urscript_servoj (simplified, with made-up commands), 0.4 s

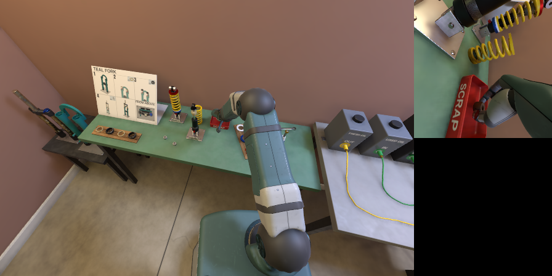R joints -11 58 87 -10 -43, 736 121 32, 34 -35 -87, 71 70 -1, 9, tips 15 32 124, 15 66 125, 7 45 63. Torso joints 655. Base. Camera 14 176 798, 60 3 -80, 4 -100 0
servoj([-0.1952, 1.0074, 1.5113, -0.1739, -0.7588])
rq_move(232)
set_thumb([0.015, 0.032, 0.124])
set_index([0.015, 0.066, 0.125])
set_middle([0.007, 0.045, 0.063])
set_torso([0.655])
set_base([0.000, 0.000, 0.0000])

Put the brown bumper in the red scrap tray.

servoj([-0.1947, 1.0305, 1.5051, -0.1929, -0.7592])
rq_move(238)
set_thumb([0.015, 0.031, 0.124])
set_index([0.015, 0.065, 0.125])
set_middle([0.007, 0.045, 0.062])
